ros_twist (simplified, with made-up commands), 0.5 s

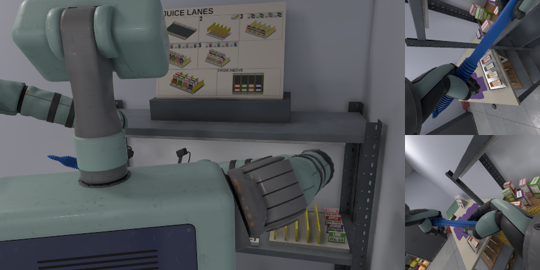R 453 21 267, -25 97 -3, 95 24 -19, 7, tips 13 27 104, 16 50 105, 3 44 105. L 418 158 281, -32 48 -82, -94 -28 20, 0, tips 12 -39 102, 19 -43 104, 4 -41 104. Base. Camera -430 -94 648, 95 -9 -29, -11 -99 -4

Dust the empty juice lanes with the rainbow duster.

right_twist: {linear: {x: 0.075, y: -0.086, z: -0.112}, angular: {x: 0.06, y: -0.20, z: 0.13}}
right_gripper: {position: 0.000}
right_thumb: {thumb_x: 0.000, thumb_y: 0.000, thumb_z: 0.000}
right_index: {index_x: 0.000, index_y: 0.000, index_z: 0.000}
right_middle: {middle_x: 0.000, middle_y: 0.000, middle_z: 0.000}
left_twist: {linear: {x: 0.054, y: -0.093, z: -0.111}, angular: {x: 0.07, y: -0.20, z: 0.13}}
left_gripper: {position: 0.001}
left_thumb: {thumb_x: 0.000, thumb_y: 0.000, thumb_z: 0.000}
left_index: {index_x: 0.000, index_y: 0.000, index_z: 0.000}
left_middle: {middle_x: 0.000, middle_y: 0.000, middle_z: 0.000}
cmd_vel: {linear: {x: 0.000, y: 0.000}, angular: {z: 0.000}}
